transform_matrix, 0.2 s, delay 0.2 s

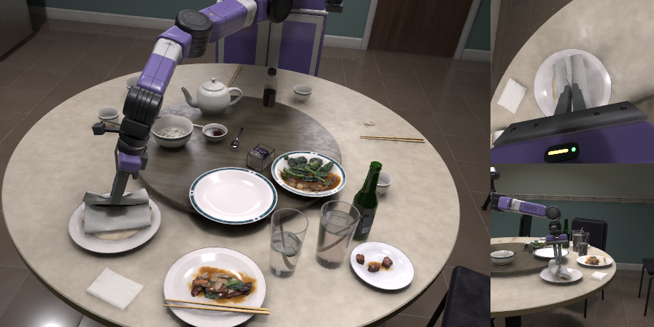R 1018 -316 50, 17 -28 -94, -93 -36 -5, 6. Camera 1874 44 822, -81 -4 -59, -10 99 6
matrix: 0.328 -0.930 0.166 1.018 -0.887 -0.363 -0.284 -0.316 0.324 -0.054 -0.944 0.050; gripper: 0.006

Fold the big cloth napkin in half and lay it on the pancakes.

matrix: 0.307 -0.928 0.209 1.031 -0.887 -0.359 -0.291 -0.310 0.346 -0.096 -0.933 0.036; gripper: 0.005
